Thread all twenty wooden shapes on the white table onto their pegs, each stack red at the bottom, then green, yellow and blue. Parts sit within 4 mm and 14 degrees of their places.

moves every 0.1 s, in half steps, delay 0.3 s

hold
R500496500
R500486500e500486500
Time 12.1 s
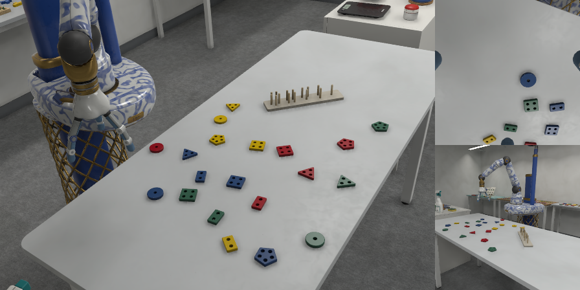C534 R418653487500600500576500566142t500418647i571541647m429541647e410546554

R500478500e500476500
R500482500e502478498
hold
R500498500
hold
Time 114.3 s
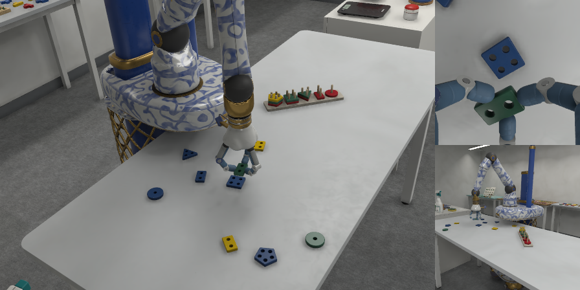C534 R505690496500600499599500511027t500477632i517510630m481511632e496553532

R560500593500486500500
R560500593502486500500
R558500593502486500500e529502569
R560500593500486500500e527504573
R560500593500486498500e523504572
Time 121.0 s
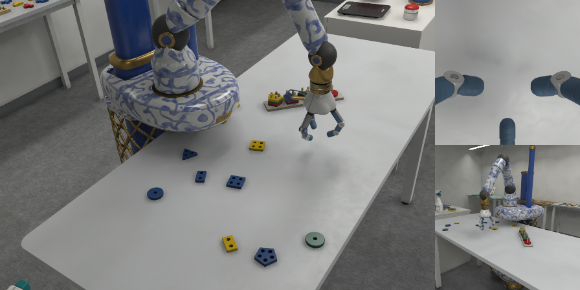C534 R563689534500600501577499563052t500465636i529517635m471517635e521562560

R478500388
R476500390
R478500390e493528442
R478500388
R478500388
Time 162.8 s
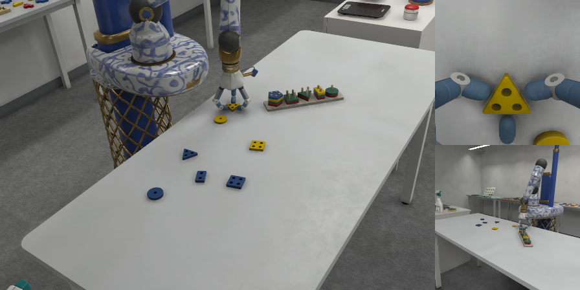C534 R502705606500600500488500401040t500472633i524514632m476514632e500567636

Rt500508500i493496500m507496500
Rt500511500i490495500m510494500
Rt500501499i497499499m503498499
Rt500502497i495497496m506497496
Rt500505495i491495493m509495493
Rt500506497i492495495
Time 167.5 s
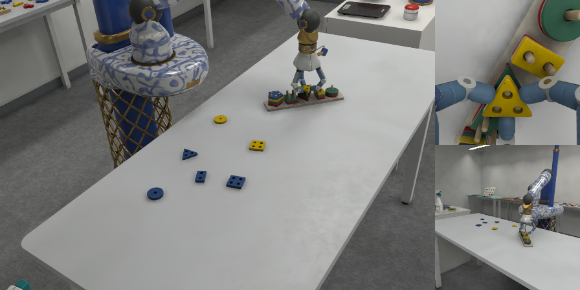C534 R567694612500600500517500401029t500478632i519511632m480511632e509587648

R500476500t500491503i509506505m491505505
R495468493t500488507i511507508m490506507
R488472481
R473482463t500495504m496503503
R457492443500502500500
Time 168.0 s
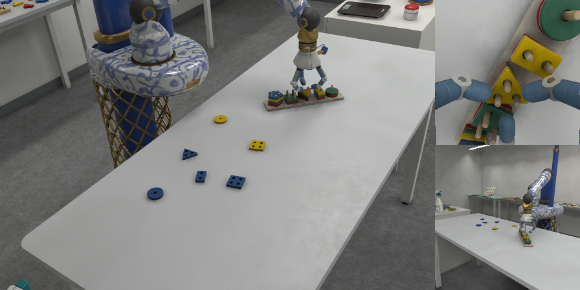C534 R567692612500600500517500401039t500472632i524513632m476513633e509586648

R444498426500506500500t500499501m499501501e496480468
R439500419500506502500i501501500e497484464
R437500415500508502500e498484456
R435500413500508500500e498484452
R435500413500510500500
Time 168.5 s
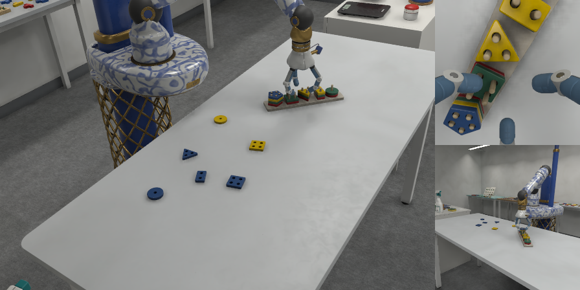C534 R558688600501600501515500401057t500463639i532518639m468518639e507579643

R435498413498510502500
R435498413498510502500
R437500413500508500500
R437500413500508500500e494502440
R437500413500508500500e495506442
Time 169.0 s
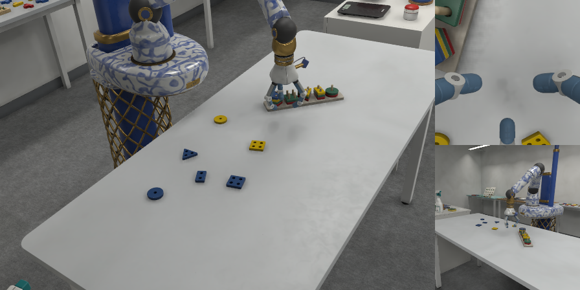C534 R542688577500600501507501400059t500463639i532519639m468519639e506575630

R437510417498508500500
R442528421498506500500
R452538436500504502500
R468536458
R483524478
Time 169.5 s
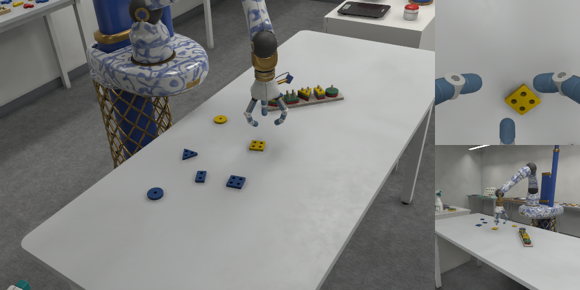C534 R527688556501600501500501400059t500463639i532519639m468519639e504575613

R493510491
hold
hold
hold
R502508500
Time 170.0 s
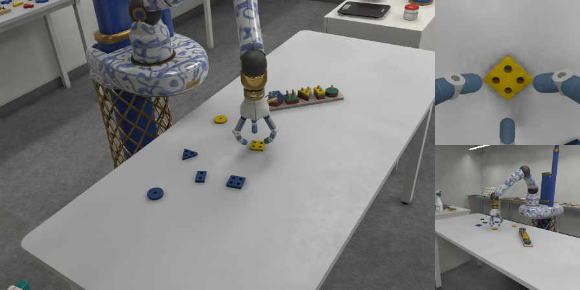C534 R517696543500600501498501400059t500463639i532519639m468519639e504581603

R504516499
R502522500
R502524500
R500522500
R500520500t500502498i497498497m502499497
R500520500t500506493i495497494m504498494
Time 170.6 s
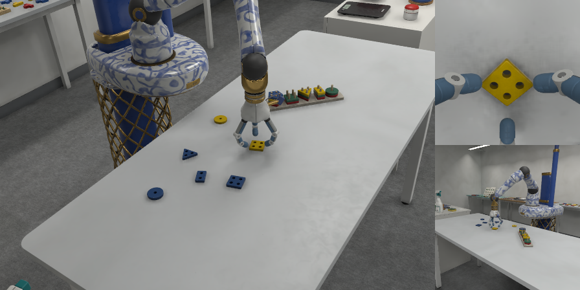C534 R518699543500600501497501400059t500463639i532519639m468519639e505583602

R500520500m504498494
R500514500t500503496m503498496
Rt500501502i499499500m502499500
Rt500501505i494497500m506496500
Rt500506503i490494497m511494497
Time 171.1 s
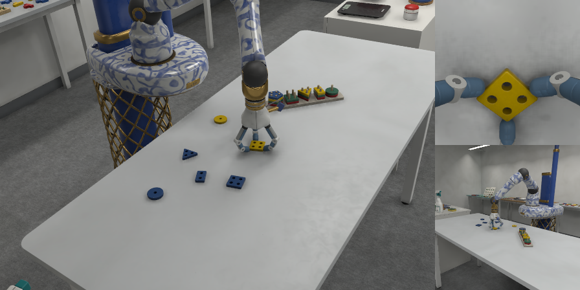C534 R518704543500600501498501400051t500466635i529517635m471517635e506586600

R500506498498500500500t500507501i489494496m512493496
hold
R500500498e505504507
R500484498m510495496
R502456504498498500500
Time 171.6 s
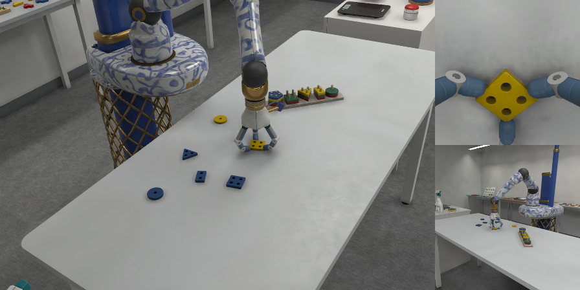C534 R518704543500600501498501400047t500467635i527515633m473515634e506586600

R510426517500496500500
R521426538500492500500t500508497
R534450562500486500500
R544474579500484500500e503474568
R549490589500482502500
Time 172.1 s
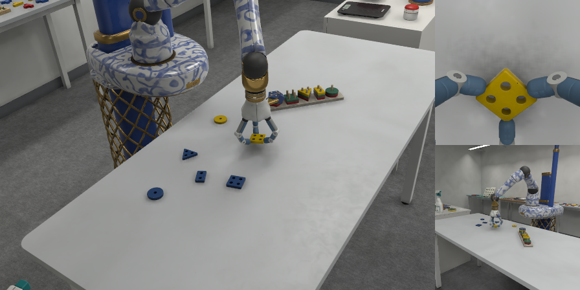C534 R519698544500600500499500400047t500467637i527514633m473515634e505580604

R552498592500480502500
R554500594500480500500
R552500594502480500500
R552500594502482500500e500500561
R552500592500482500500e500504563
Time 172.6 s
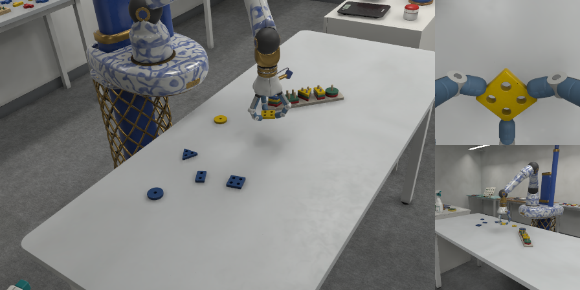C534 R530688565500600500514500401047t500468637i527514633m473515634e504573621

R552498592500480500500e497504559
R550498590502480500500t500508496i491496497e498504551
R547500585502482500500
R539500568500486500500
R526500545500490500500
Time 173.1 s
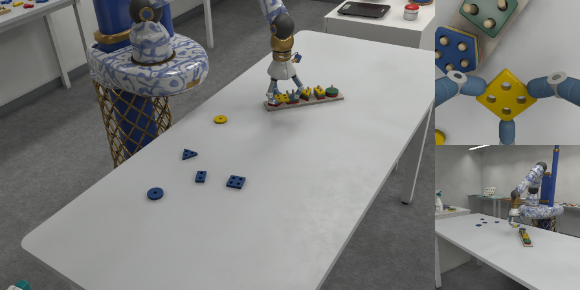C534 R544688590500600500531500405047t500468637i527514633m473515634e504573637

R515502524t500508497m509493497
R505506509502498498500
R502506502
R500502500
hold
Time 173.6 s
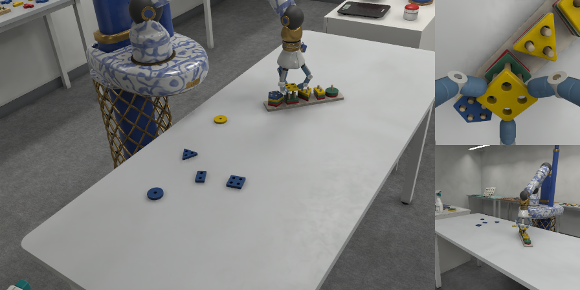C534 R552688606499600500542500409047t500468636i527515634m473516634e504575645

hold
R500502498
R500506500
R502510500500502500500
R500512500
R500512500
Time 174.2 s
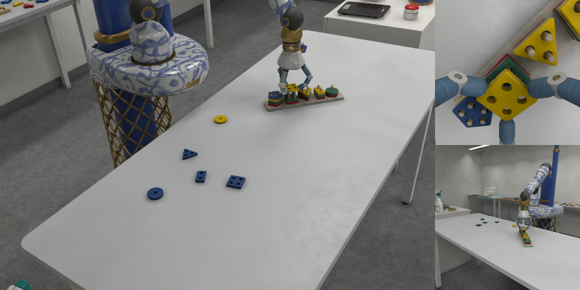C534 R553689606500600501542500409047t500468636i527515634m472516635e504575645

R500510500
R500510500
R500510500
R500512500t500506497i493497498m508495497
R500512500t500503499i497499499m503498499
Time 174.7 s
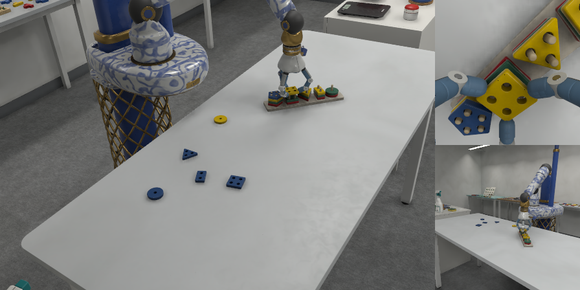C534 R553692607500600500542500409047t500468636i527515634m472516635e505577645

R500510500t500499501i501500500m500500501
R500506500i501500500m499500502
Rt500498503i502501500m499501503
Rt500497503m498501503
R498500500t500498502i502501500m498501503
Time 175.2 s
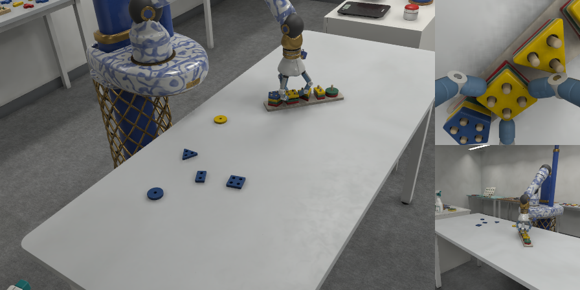C534 R553696607500600501541500409049t500468637i527516634m471516636e506578644

Rt500500499i504502504m499501501
R500488500t500500498m500500499
R500472500t500500497i499500500m500501499
R498462498t500501497i497499499
R494462497t500504497i493496497m504498499
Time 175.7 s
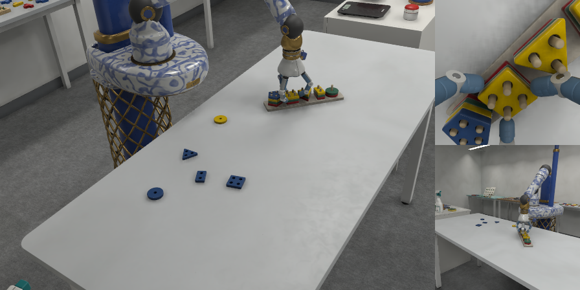C534 R553696607500600501542500409055t500465640i530517635m468518640e507579644

R477474493t500500499i500500499m502499497e484478504
R456488487500498500500t500501501i497498499m504497499e484476500
R431496478t500504499i493496497m508496497
R412498471500496502500t500499500i502501500m499501499
R401500468500496502500m497502499
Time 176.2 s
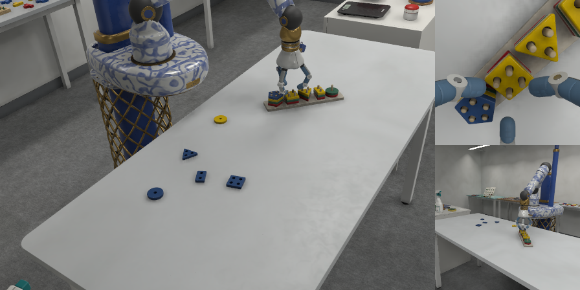C534 R551688606501600501541500409049t500468635i527516635m471517638e503573645

R397500469500496502500
R395500469500494502500e469462466
R397498469498494502500e471466461
R397500467498494502500t500500499e470468455
R397502467t500500499e471472447
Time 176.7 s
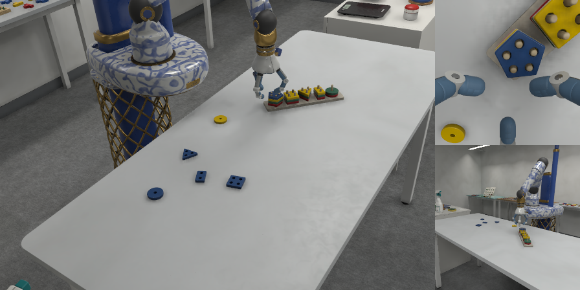C534 R528688598501600501544500410051t500466636i529517635m471517636e496562638

R403518470500496502500e480484434
R410536473t500500501e489500417
R429542479500498502500t500500501e495510416
R452536486e495512430
R475522493
